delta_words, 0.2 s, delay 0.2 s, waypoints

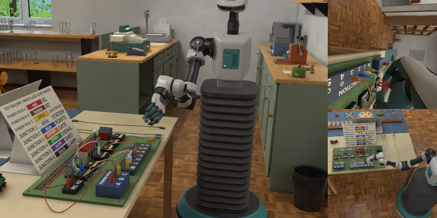R -66 496 1578, -68 66 -31, 42 1 -91, 11, tips 18 29 107, 17 66 108, 7 43 74, -10 40 66, -22 39 59. Base. Camera 1416, 1 26 96, 100 -2 0

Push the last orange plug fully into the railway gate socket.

R left 8 down 3 away 36 tipaway 8 ccw 1 tipright 16 open 1t500500500i500500500m500501499r500500500l501499500 B500500500
